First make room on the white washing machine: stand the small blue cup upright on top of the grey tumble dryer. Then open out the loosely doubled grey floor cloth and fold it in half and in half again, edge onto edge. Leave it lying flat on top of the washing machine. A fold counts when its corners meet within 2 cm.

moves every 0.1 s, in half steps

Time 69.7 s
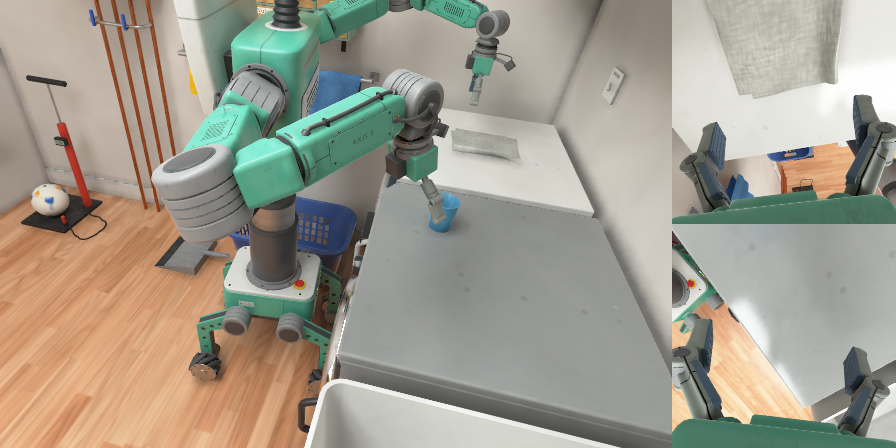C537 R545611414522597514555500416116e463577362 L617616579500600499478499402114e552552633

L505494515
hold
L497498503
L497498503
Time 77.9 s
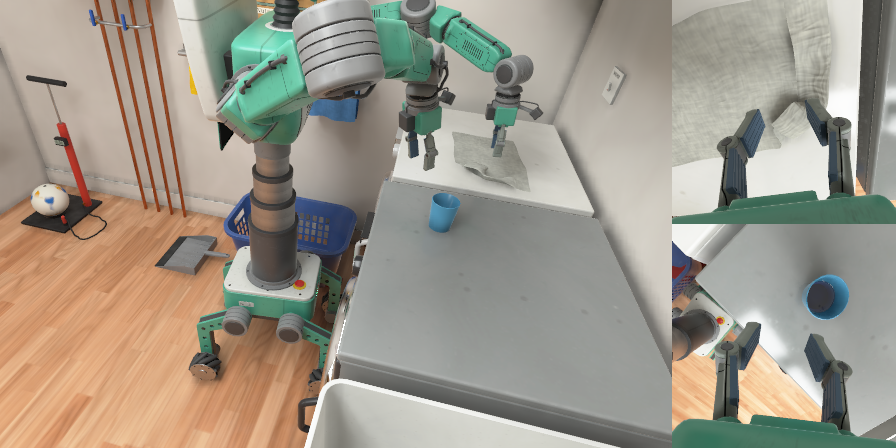C537 R557613464520598509543500410048e502537388 L625631525510600498480500402045e563562587

R514498566500504500492e550478554 L501472596502500504500e500488574
R511500561498504501500 L500480605502500504500e497490578
R509500551501504502500 L499480606502500504505e494490575
R505498535 L498482595500500504500
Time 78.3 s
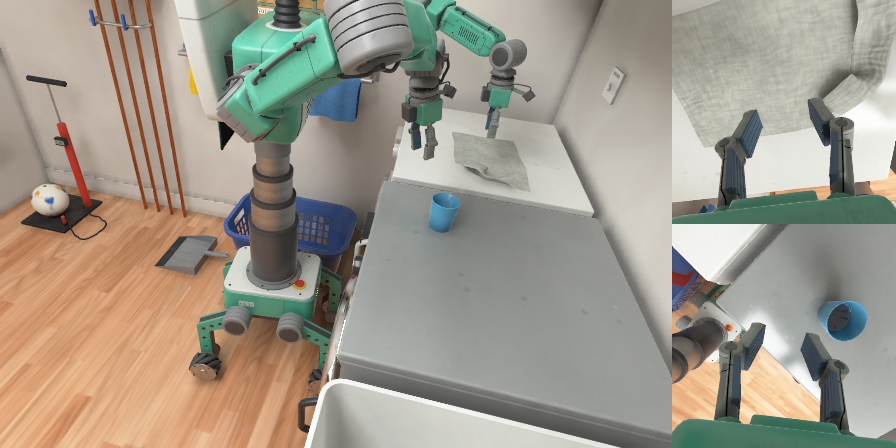C537 R559613476519598508540500408040e511533399 L625627547507600498480500402050e562558605

R503496521500502500500 L498486580502500504500
R500496509 L499488557502500504500
R499498503 L496492537
L498494516
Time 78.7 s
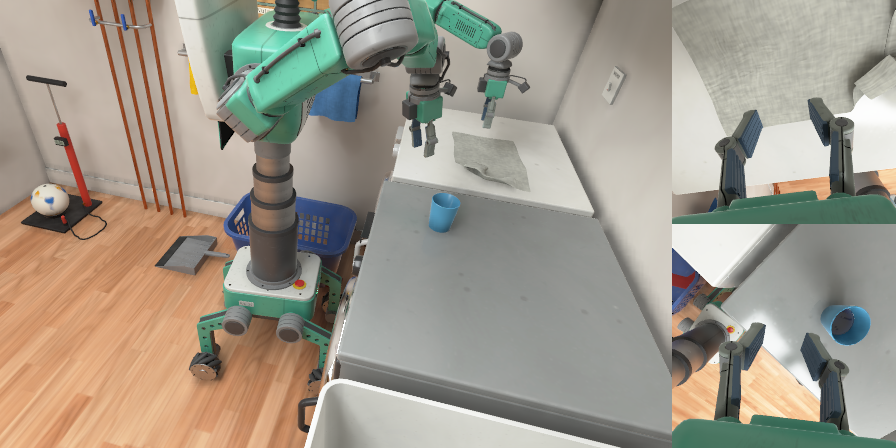C537 R560613477519598508539500408040e513532402 L625626558505600498480499402050e560557615

hold
hold
hold
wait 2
R497498499
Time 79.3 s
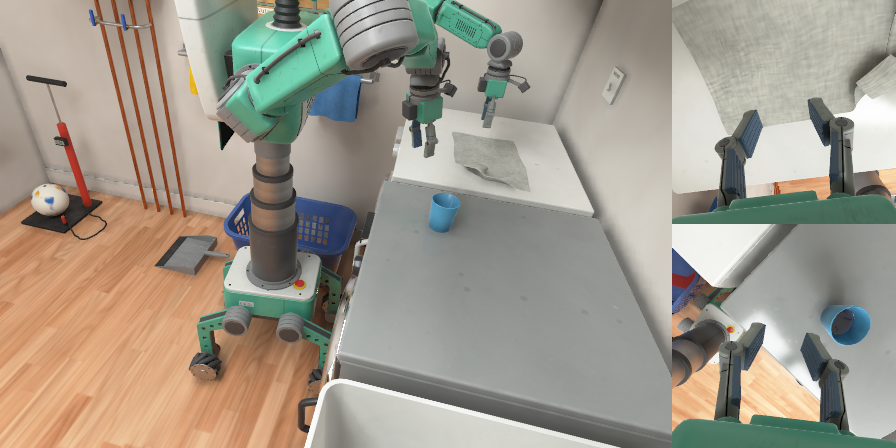C537 R560613477519598508539500408040e513532402 L625626558505600499480500402050e560557615

hold
R497498499
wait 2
L501508506
L506520513
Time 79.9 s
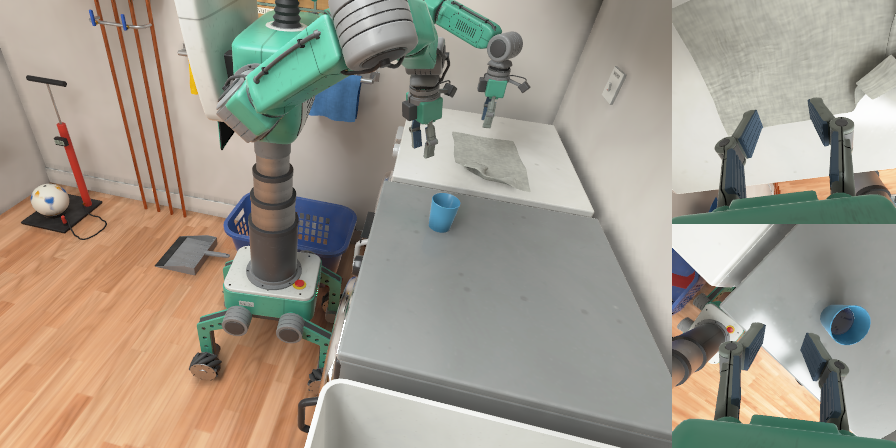C537 R560613477519598508539500408040e513532401 L626626558505600499480500402050e560557615

L512540523
L517556529501500502500e513544501
L520568531e515554500
L518568527501500502500
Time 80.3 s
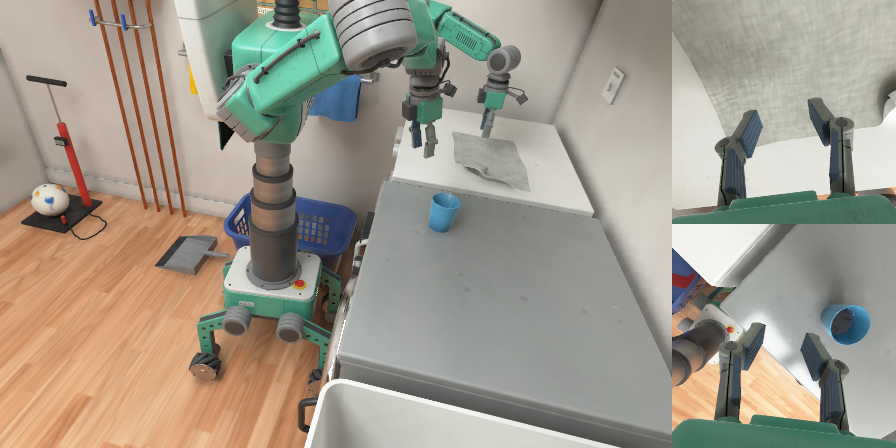C537 R560613477519598508539500408040e513532401 L629638564504600499480500402050e562564616

R498500505 L511558519
R499502512 L504544509
R502508525 L498530505
R506514539500502500478 L489520505
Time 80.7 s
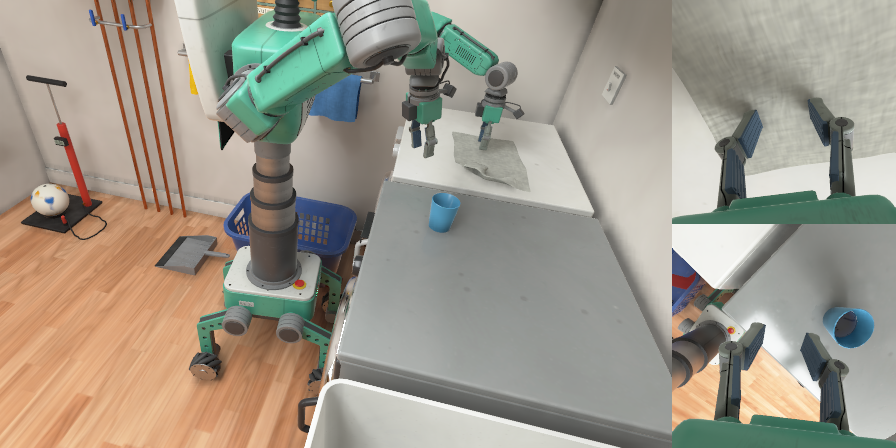C537 R560614480519598508539500408040e515531404 L631649566503600499480500402050e563570615

R517518554500506500500e547502556 L480510509
R527522567501510502474e557508569 L473504512500502500500
R539526579500514504500e562512586 L461504515500504500500
R549528586500518504471e562518597 L453504518500504500500
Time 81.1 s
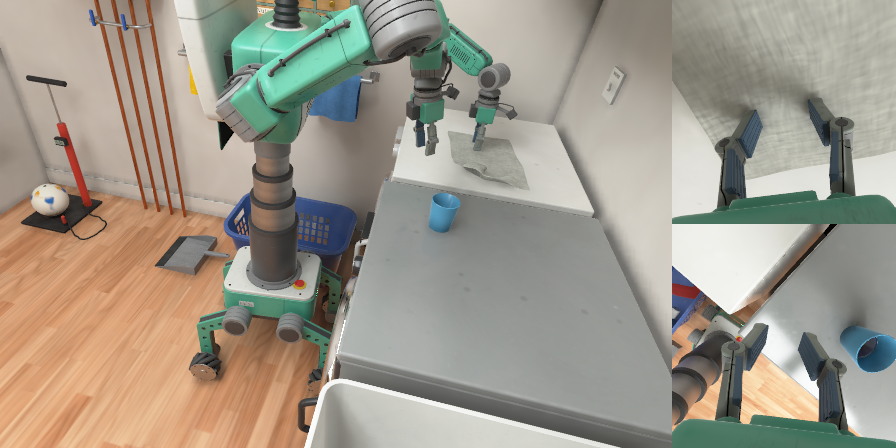C537 R566620493517598506533500406025e526531419 L626650568504600499479500402050e562568620

R554526588500520504500e561526598 L448504521500504500500
R556526587500520504500e556532598 L448504521501504502500
R555528585500520504500e550540598 L448504521501504502500e486498537
R555530585500522504496e544546599 L448504521501504502500
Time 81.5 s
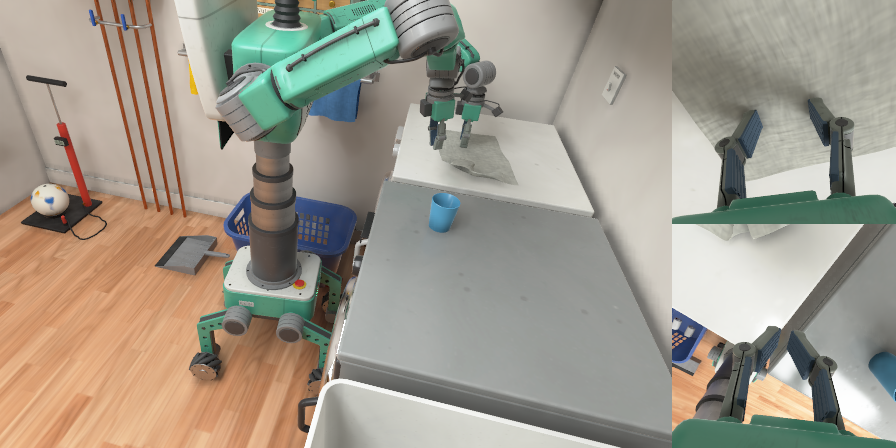C537 R578626512514599503518501402011e537537440 L616650572504600499476500403050e558565629

R555528585500522504500e539554599 L447504519501504502500
R556526582500520504495e534558597 L449504518501504502500
R550524574499518503500e526560589 L453504517501504502500
R543520562501516502500 L458504514501504502500
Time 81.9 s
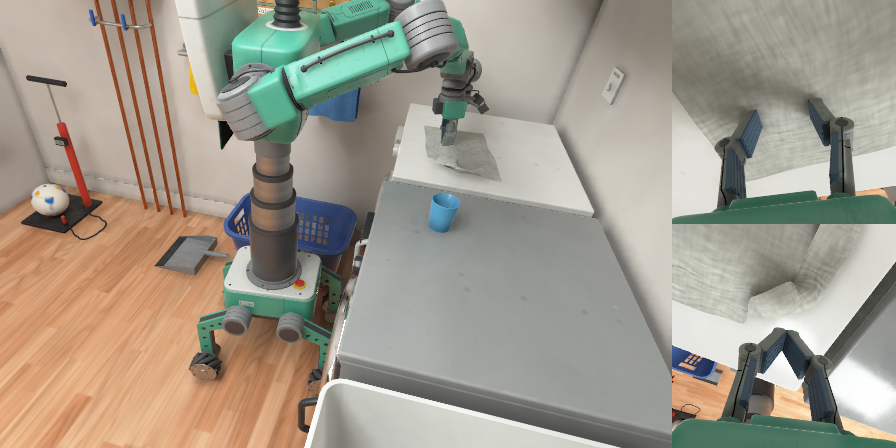C537 R590633530510600500503500400000e544549461 L606650576504600499473500404050e554562637

R530514544501512502500 L467504510
R519506524500508500500 L476504506501502502500
R509500509
hold
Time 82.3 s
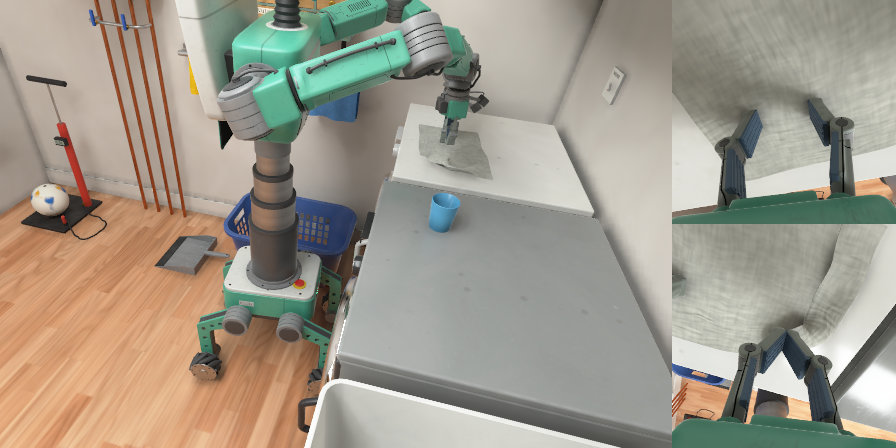C537 R595635537508600499497499400000e545555470 L602650577504600499471500404050e552561639

hold
hold
hold
hold
R498498496
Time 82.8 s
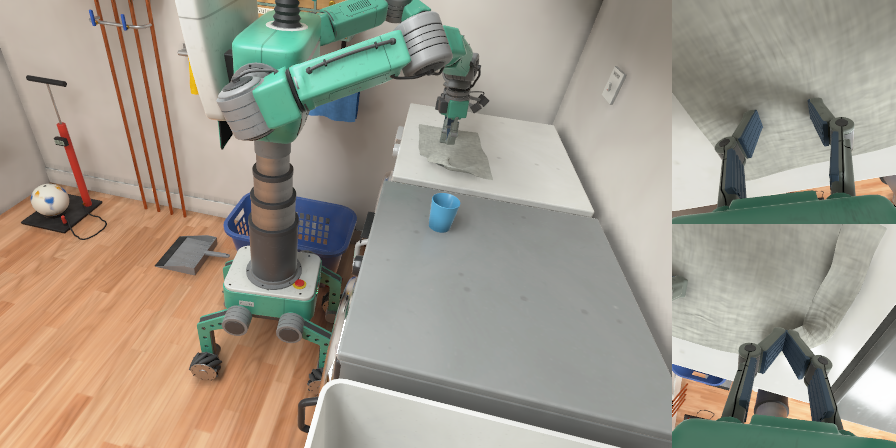C537 R595635537509600499497500400000e545554469 L602650577503600499471500404050e552561639

hold
R498496496
hold
hold
R500504504
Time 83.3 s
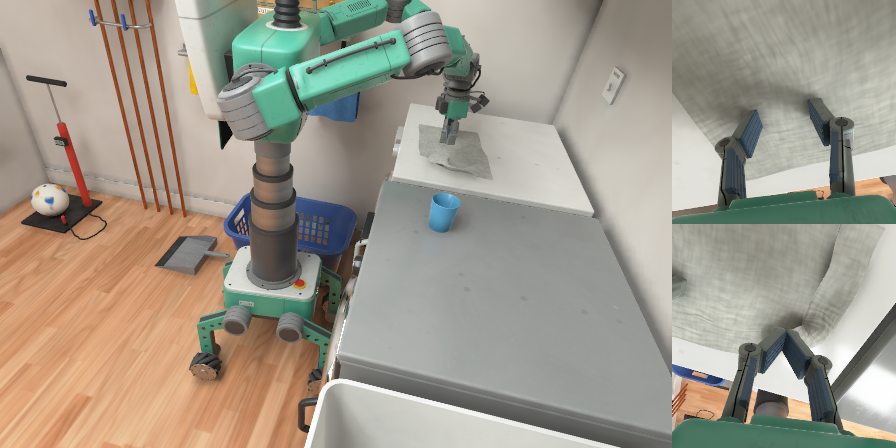C537 R595635537509600499497500400000e545554469 L602650577503600499471500404050e552561639

R501512513
R502524523
R501534532 L496504500
R502542534
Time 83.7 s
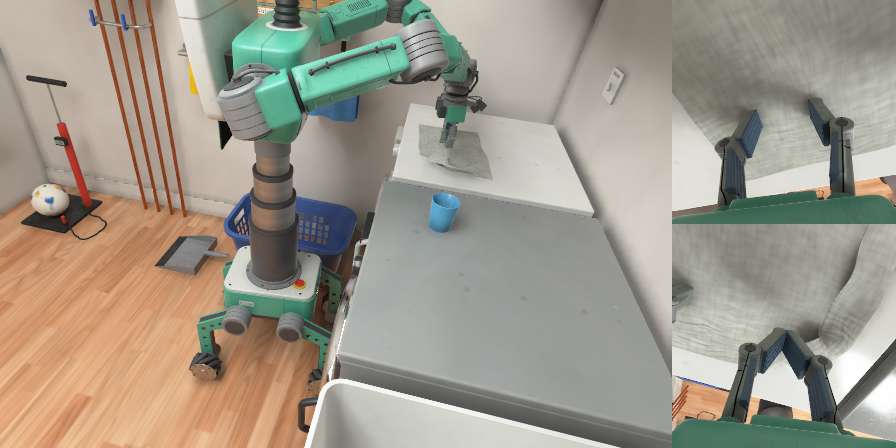C537 R596641542509600499497500400000e545559475 L602650577503600499471500404050e552561639

R500542530
R499536513
R498528496
R496516482e509516485
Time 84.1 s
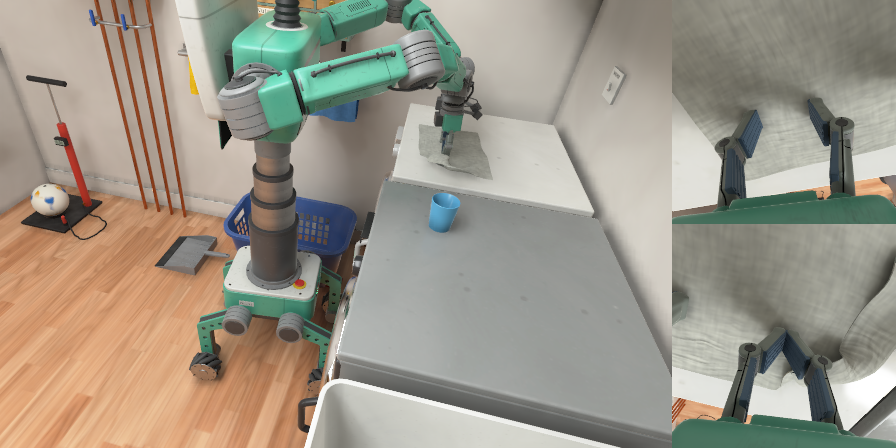C537 R596649545509600499497499400000e546565479 L602650577503600499471500404050e552561639

R493508470
R492502458
R492498451
R491496449
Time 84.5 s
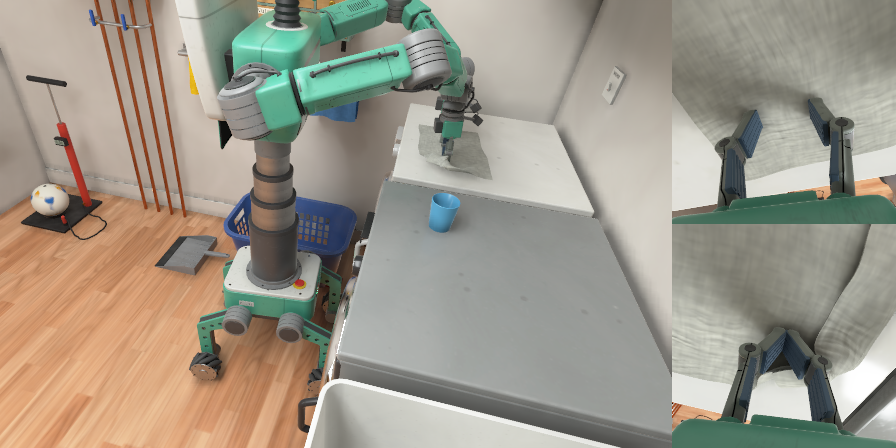C537 R595650536509600499497500400000e547562472 L602650577503600499471500404050e552561639

R492496447
R491496445
R490496448e502492455
R490496448
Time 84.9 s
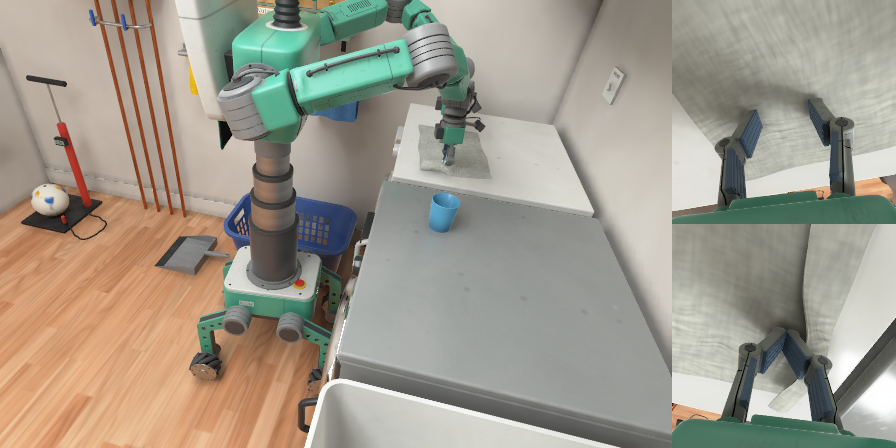C537 R593650525509600500497500400000e547558462 L602650577503600499471500404050e552561639

R491498445
R491498445
R492496447
R491494449
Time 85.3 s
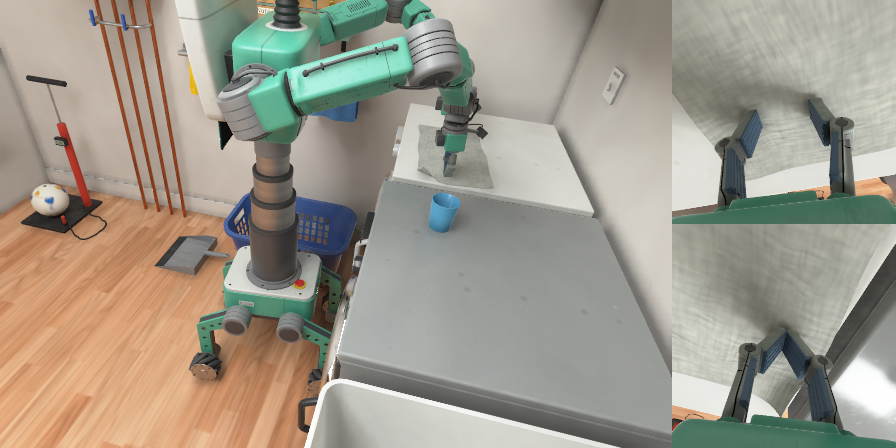C537 R592650514509600500497500400000e546554453 L602650577503600499471500404050e552562639

R491490449e496494456
R491482449
R491476454
R484468468500502500500 L496500500
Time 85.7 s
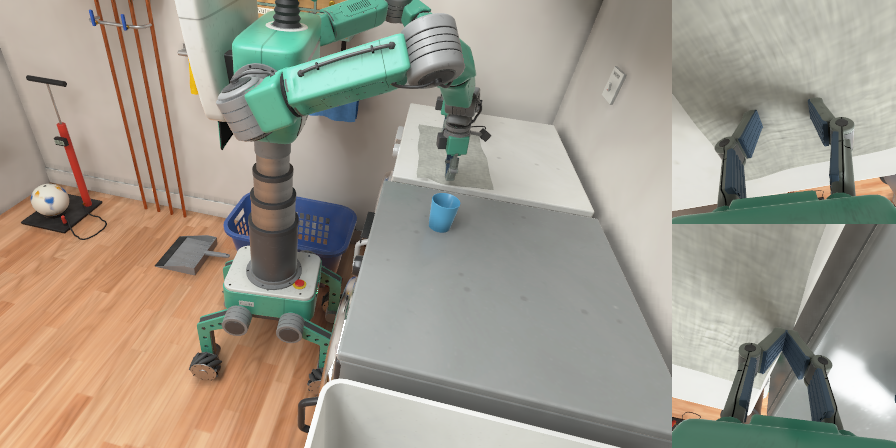C537 R590646504509600500497500400000e544550443 L602650577503600499471500404050e552562639

R474460485499506498511 L496494500500500500503
R458452510500508496500 L496484500
R448446530499510494521e479454516 L499472498500500500506
R447448548499510494500e481460532 L506466489500498500500
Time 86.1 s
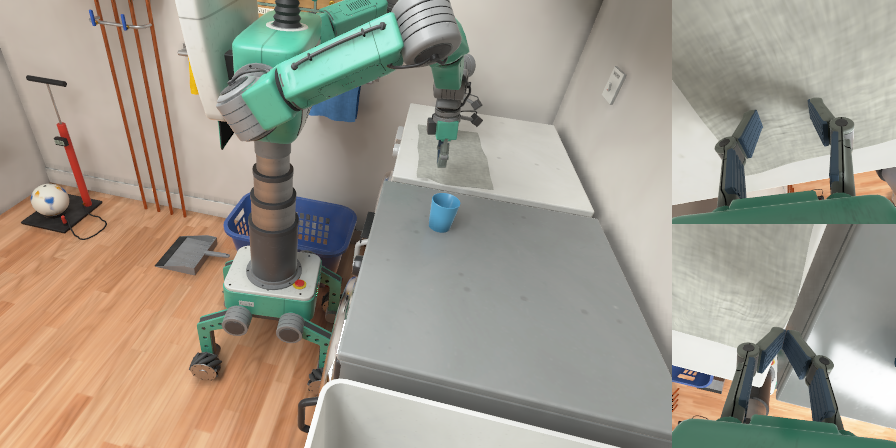C537 R581636507513599499491500400011e539540442 L602646577503600499472500404054e551560640

R454454560499508494529e483468547 L516464478500496500503
R470466570498506496500e493484558 L532466459500492500496
R486474578499504498511e503500566 L545466443500488500492
R500482585e509514570 L553470431501486502500
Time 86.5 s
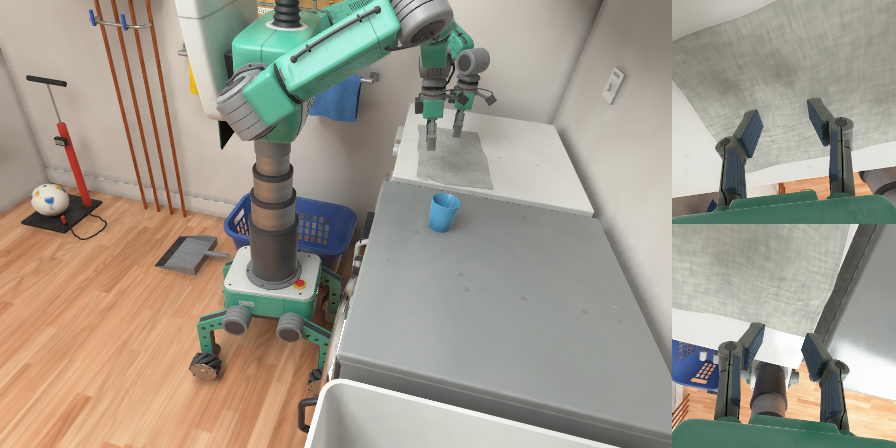C537 R576630523515599497487499401042e537535454 L610640568503600499478500402048e555558631

R508488588502500499505e511526574 L553472426501486502500
R510492592e511534578 L543476429500488500500
R511492594500500500500e508538582 L529482437500492500500
R510494587e504540579 L513488450
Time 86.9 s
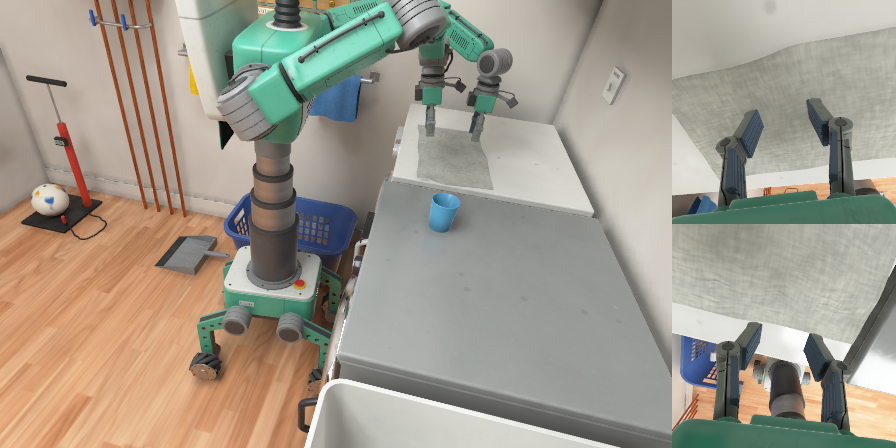C537 R579628543515599497486499401046e538541471 L619636554501600500486500401048e561559615

R507496576e503540566 L503492462499498498497
R505498555e504536544 L497496473
R501498532e505528526 L496496482
R501496513
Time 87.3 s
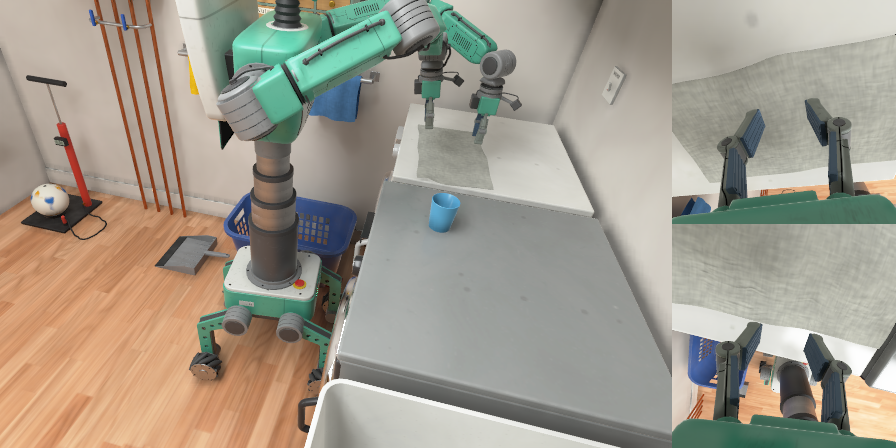C537 R580628554515599497487499401046e538547481 L619636549501600499486499401045e562560610

L496496495
R497496499502500499500
R497498497
hold
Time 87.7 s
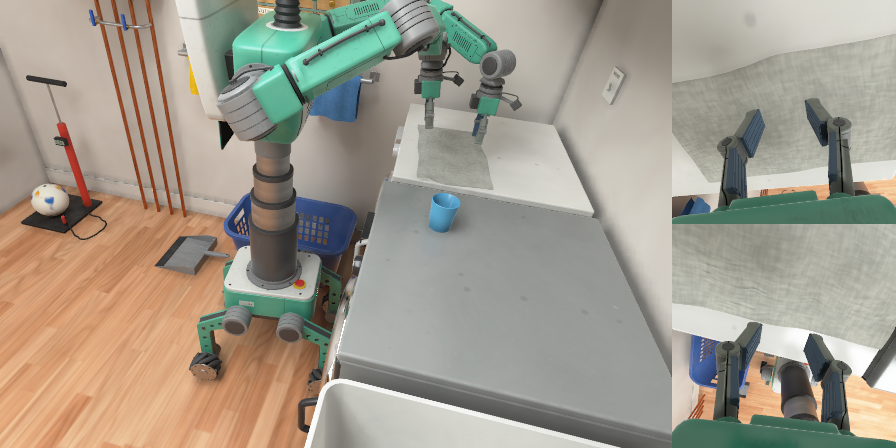C537 R580628554515599498487500401046e538547482 L619636549502600499486499401045e562560610

hold
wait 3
L498496496
L498496495
hold
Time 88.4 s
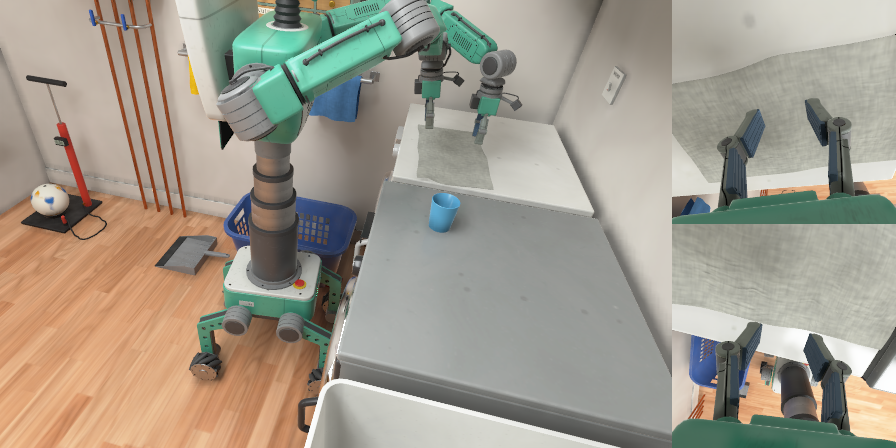C537 R580628554515599498487500401046e538547481 L619635549502600499486499401045e562560609

hold
hold
R499506498 L497502499
R502516499 L500508500
R504532500500502500500 L504516500502502499500
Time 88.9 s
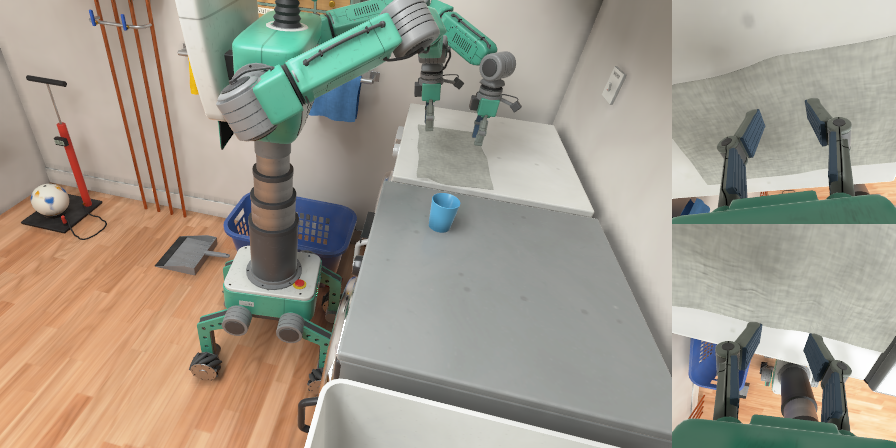C537 R581631554515599498486500401046e539548482 L619637549502600499486500401045e562560609

R507544501e518546507 L508524499
R508556503500502500500e524562505 L507530497500502500500
R510560502500504500500e519560509 L508534499500502500500
R505552502e510544513 L504534500
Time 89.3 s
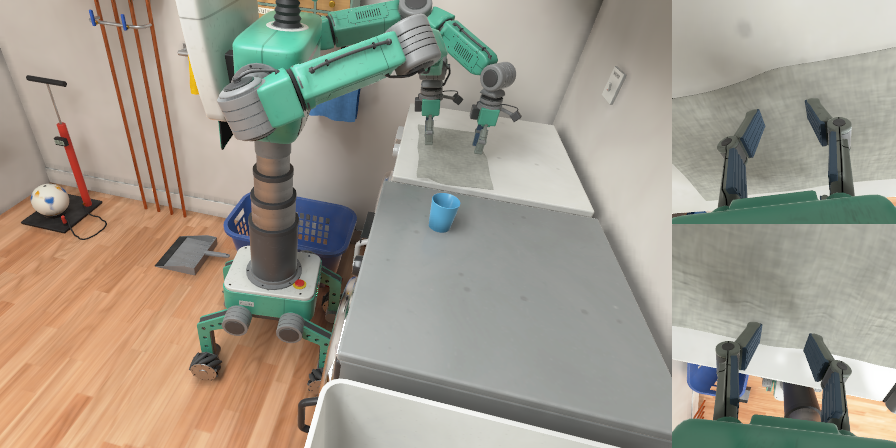C537 R583644555514599497484499401046e542558483 L621645549501600500484500401045e563564607

R500540500e507532510 L502530499499502498500
R499528498e508530503 L499524498
R497520497e508528499 L497518499
R497510497e507524497 L497510497
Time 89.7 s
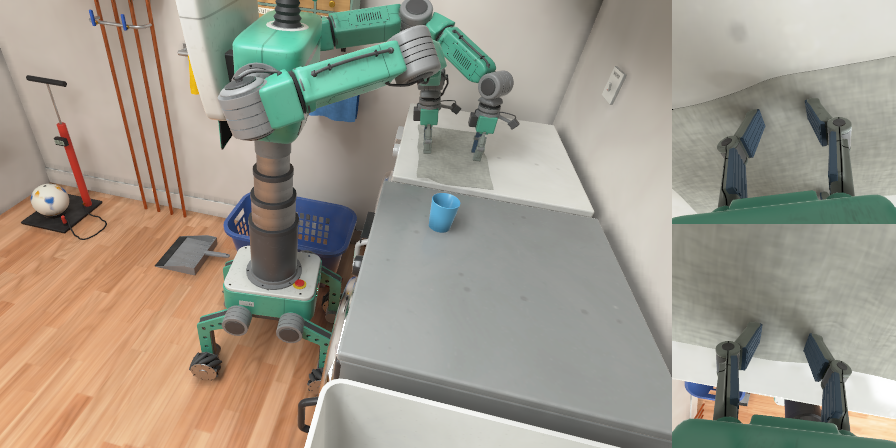C537 R583650555515599497484500401046e544563484 L622650549502600499484500401045e564568607

R497504497e507522497 L497504497
hold
R497504497500500500500
hold
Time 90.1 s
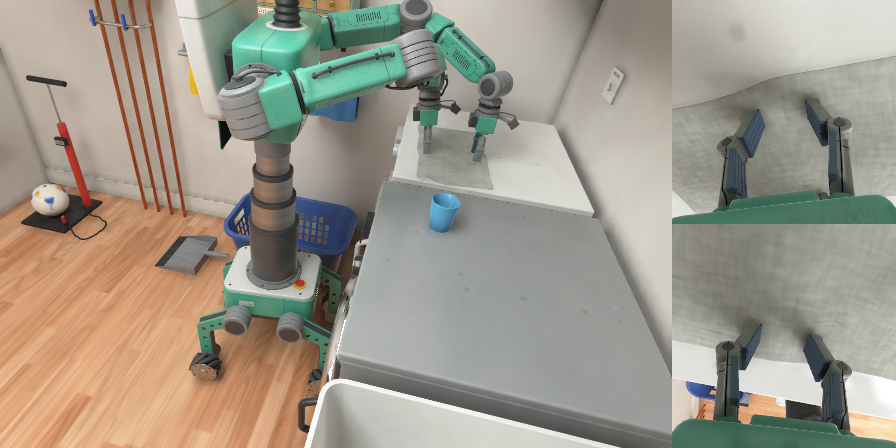C537 R583650555515599498484501401046e545565483 L622650549502600499484500401045e564568607

hold
R498502496498500501490 L497502497501500502490
R498502495498500501490 L497502497501500502490
R497502493498500501490 L498502495500500500490
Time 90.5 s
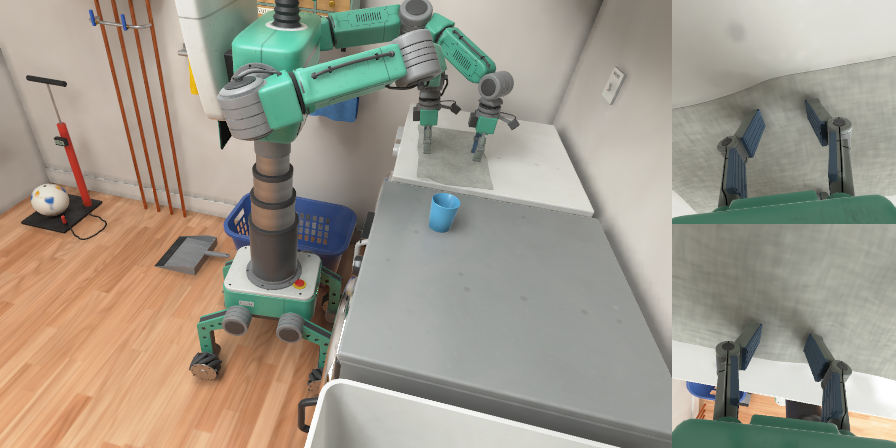C537 R583650555515599498483500401047e545565483 L622650549502600500484500401045e564568606

hold
R497502493 L495502493500500500490
R497502493499498498490 L496502495500500500490
R497502493499498498490 L496502495500500500490
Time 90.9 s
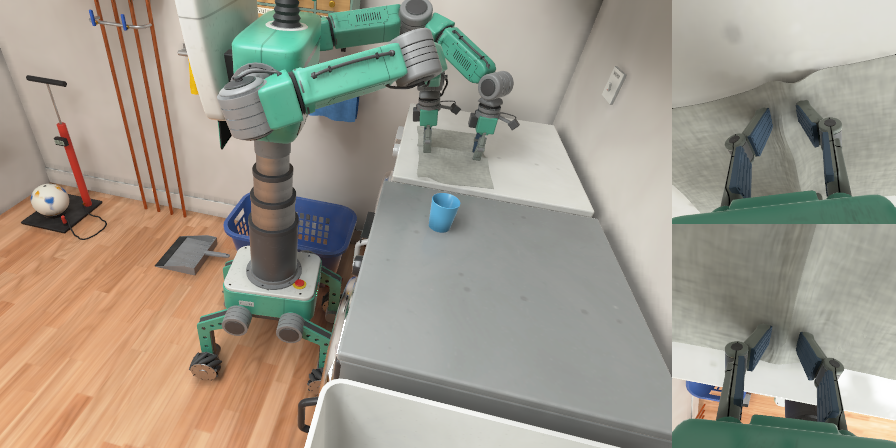C537 R583650554516599498484501401027e545564482 L622650548502600499484500401023e564568606

R497502493498500501490 L496504495501500502490
R497502493498500501490 L496502495501500502490
R497502493498500501491 L498502495500500500492
R498502495498500501491 L497502497500500500494
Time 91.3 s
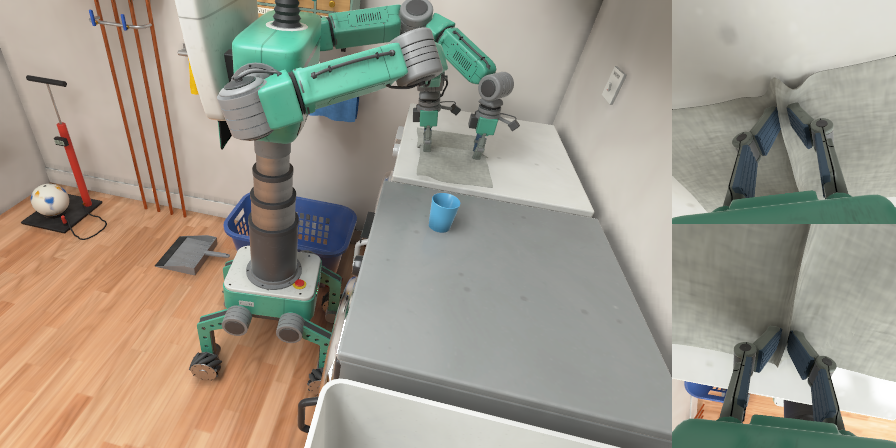C537 R583650553515599498484500401007e545564481 L621650547502600499484500401005e565568605

R498500496498500501495
hold
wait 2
R497494499 L497494499
R497486499500500500490 L497486499
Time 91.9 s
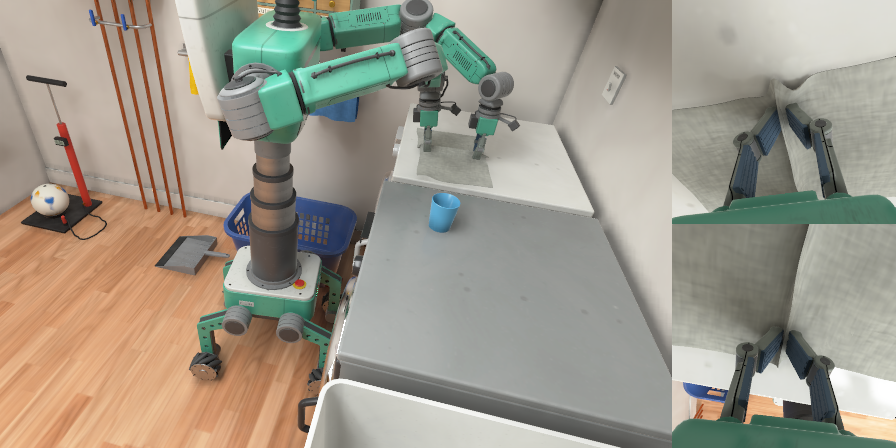C537 R583650553515599497484499401004e545564482 L621650547502600499484500401004e565568605

R497472499 L497472499
R497456497 L497456499e497490503
R497442497 L497440499e495484504
R497434499 L496432500500500500495e495478502
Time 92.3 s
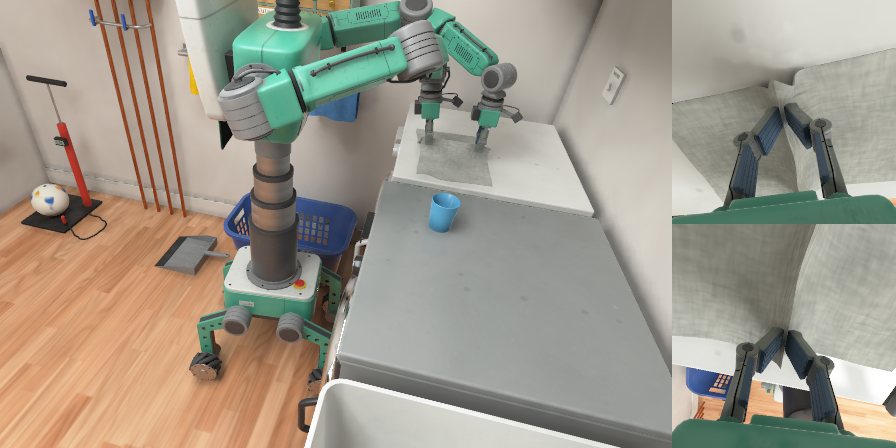C537 R583642553515599497484500401004e544559481 L621642547502600499484500401004e564564606

R499424498 L497424499e492472501
R497420499 L497418499e492470497
R497416499 L497414499e491470495
R497416499 L497416499e490472493
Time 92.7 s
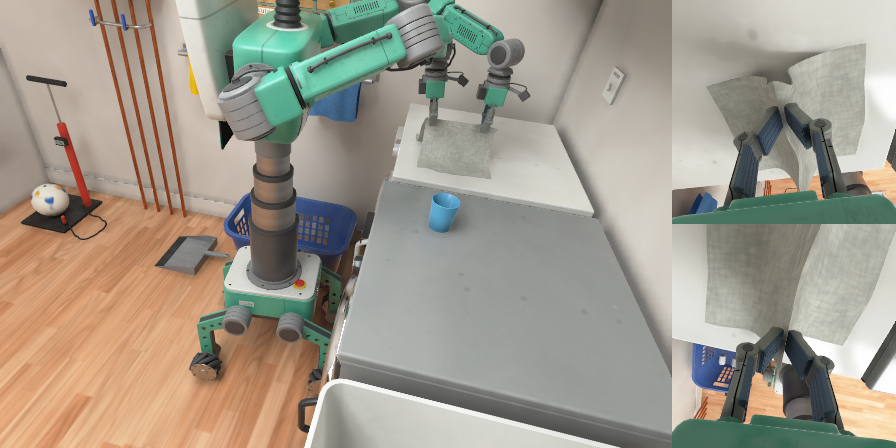C537 R583626554515599497484500401004e541552479 L621625547502600499484499401004e561557607

R497416499 L497416499e491472491
R497418499 L497416499e491472489
R499424498 L497424499e493478488
R499434498 L497434499e494484487
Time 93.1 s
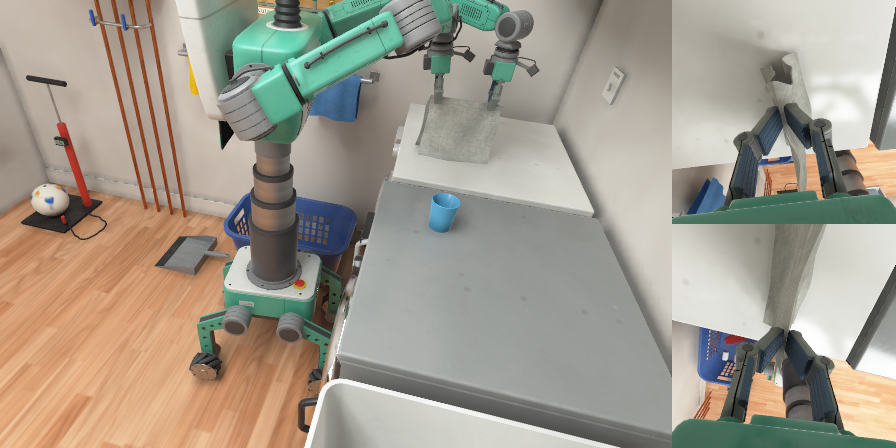C537 R583609554515599497484500401004e538545479 L621609547502600499484500401004e559550606

R497454499 L497454499e498492490
R497470499 L497470499
R497486497 L497484499
hold
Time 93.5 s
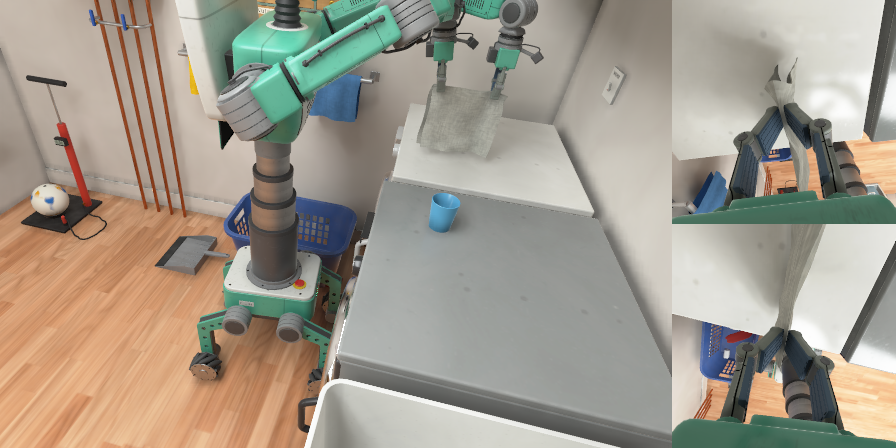C537 R583602554515599497484500401004e537543479 L621602547502600499484500401004e557547605

hold
hold
hold
hold
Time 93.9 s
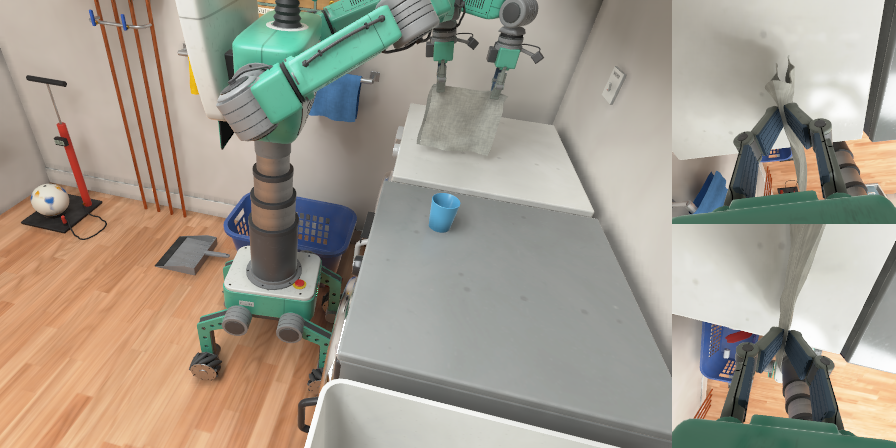C537 R583602554515599497484500401004e537543479 L621602547502600499484500401004e557547605

hold
hold
hold
hold
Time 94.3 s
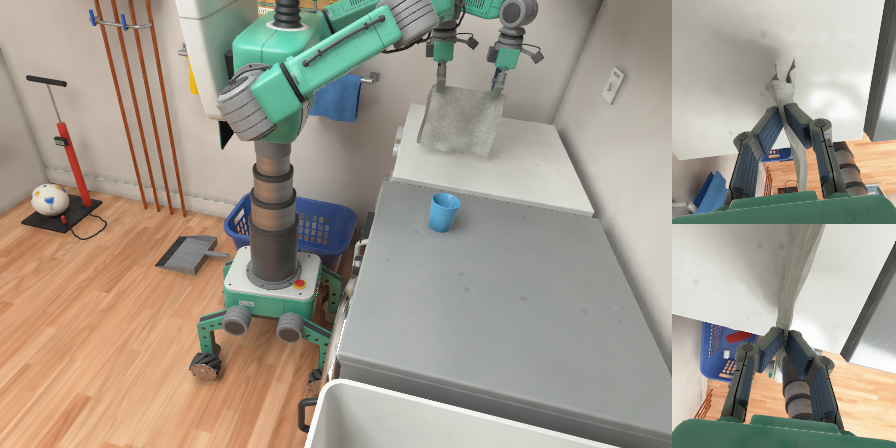C537 R583602554515599497484500401004e537543479 L621602547502600499484500401004e557547605

hold
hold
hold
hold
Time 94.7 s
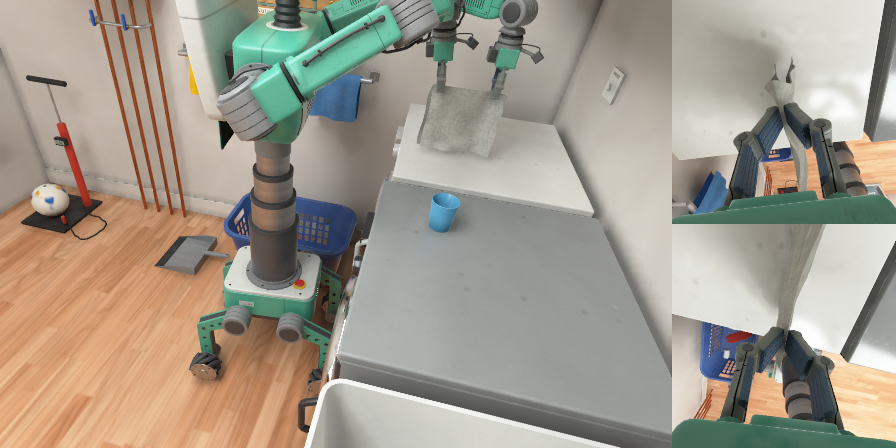C537 R583602554515599497484500401004e537543479 L621602547502600499484500401004e557547605

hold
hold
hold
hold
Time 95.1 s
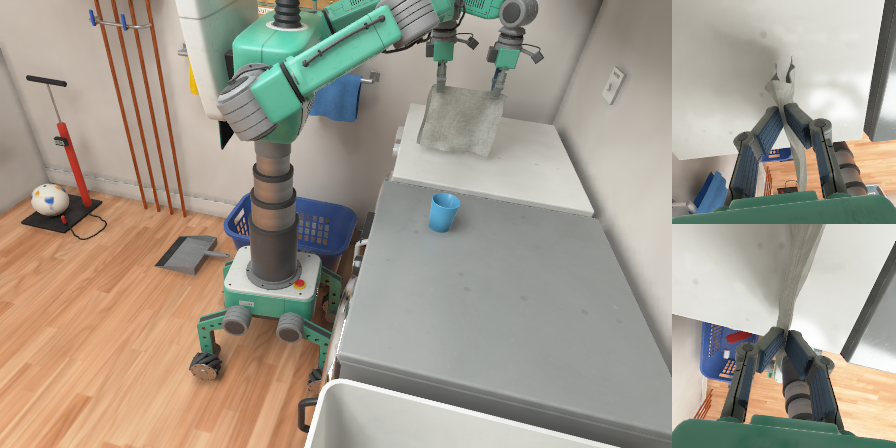C537 R583602554515599497484500401004e537543479 L621602547502600499484500401004e557547605

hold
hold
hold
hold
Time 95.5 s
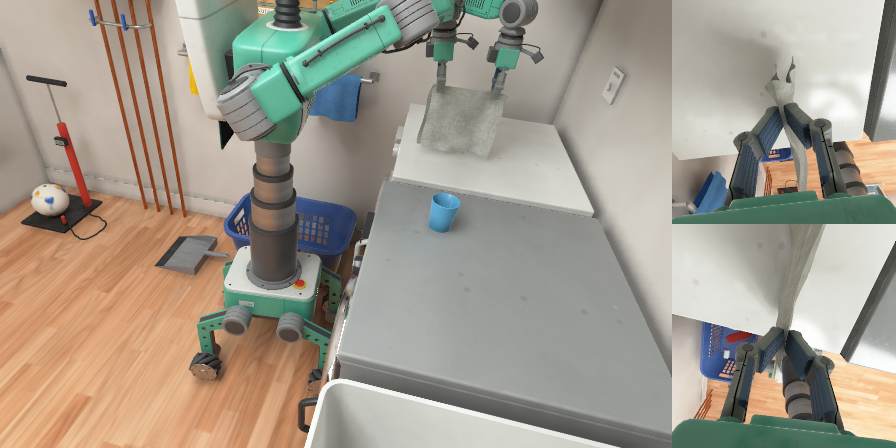C537 R583602554515599497484500401004e537543479 L621602547502600499484500401004e557547605

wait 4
R497500493 L498502495
R494506487 L496506486
R493514475 L493514475
R492522462e513506466 L490520463
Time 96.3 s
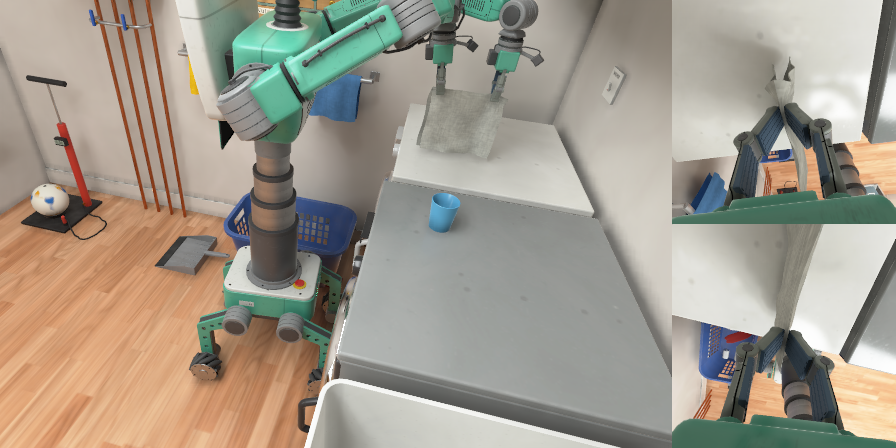C537 R583604551515599497484500401004e537542476 L621604545502600499484499401004e558548603

R491524449e515504450 L489524450
R487526440e513500444 L489526439
R485528432e508498440 L485530432
R485532430e508500440 L483534431
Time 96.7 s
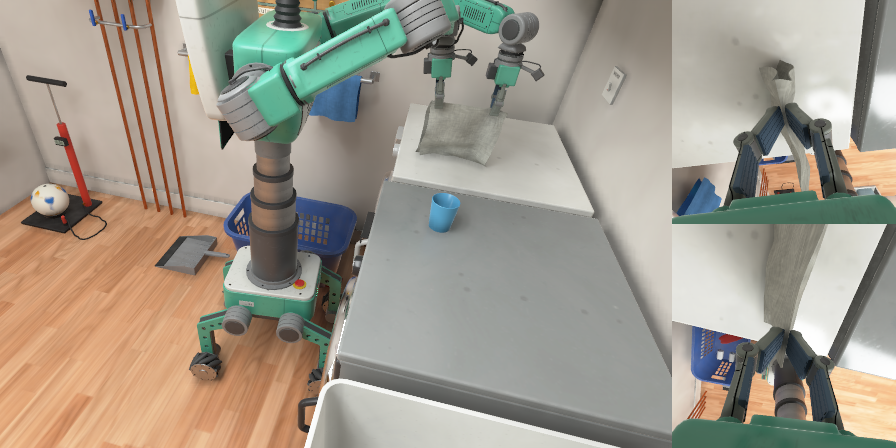C537 R581610539515599497484500401004e539541464 L619610533501600500484500401004e560551595

R485540432e509506441 L484540435
R485548437e510510448 L487546436
R487554440e508514453 L487554440
R487554445e507516457 L487554445
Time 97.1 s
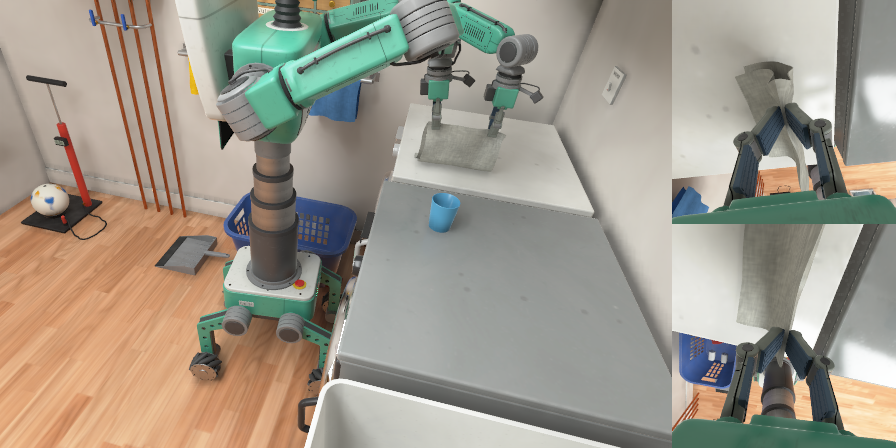C537 R578621526515599497484500401004e541542452 L617621519501600500484500401004e561557584

R486556447e508520459 L486556449
R487554451e508520464 L487554451
R489554455e508520468 L487554455
R490552458e508520473 L489552459
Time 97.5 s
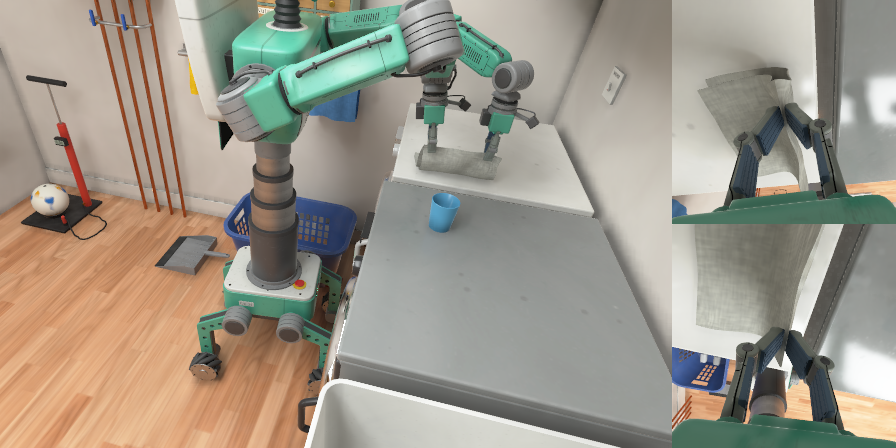C537 R576634515515599497484500401004e542545444 L614633509501600500484500401004e562564575

R491544465e507520477 L491544465
R491538469e506518480 L491538469
R492530473e505516482 L491530475
R494522481 L493522479
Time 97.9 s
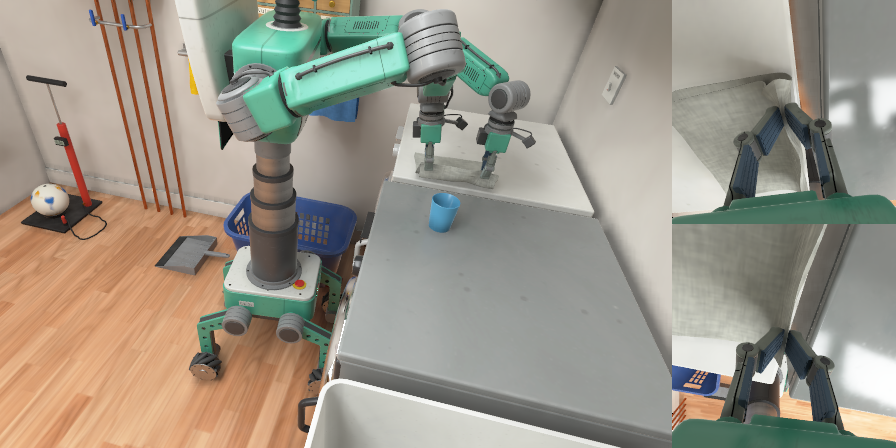C537 R575643508515599497484500401004e543548439 L613642502501600500484500401004e561571568

R494514487 L494514487
R497508493 L495508493
R497502497
hold
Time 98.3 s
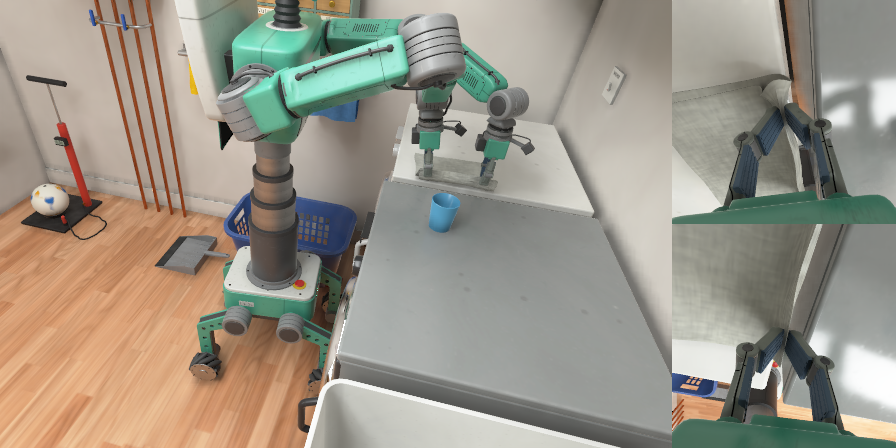C537 R574645506515599497484500401004e543548438 L613645499502600500484500401004e561573566

hold
hold
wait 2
R498500505 L498498505
hold
